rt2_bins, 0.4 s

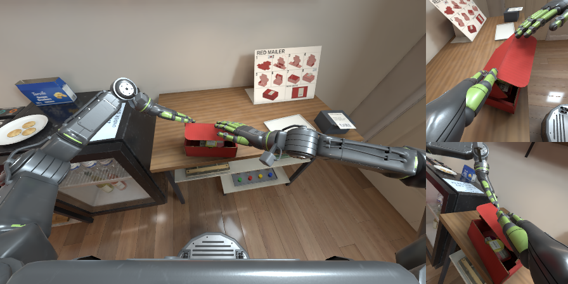R 410 -66 964, 10 39 -91, 75 57 33, 30, tips 56 103 75, 26 144 97, 4 153 102, -17 145 97, -40 123 85. L 498 161 948, -38 -16 -91, -63 77 12, 29, tips 56 -104 74, 27 -144 96, 5 -152 103, -17 -145 97, -40 -123 85. Base. Head 0 50. Camera 100 0 1376, 64 0 -77, 0 -100 0

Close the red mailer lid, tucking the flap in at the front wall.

0 111 153 104 114 78 144 175 128 128 128 128 128 128 128 128 128 128 128 128 128 128 128 128 128 128 128 128 128 180 127 128 128 128 128 128 128 127 127 128 128 128 128 128 128 128 128 128 128 128
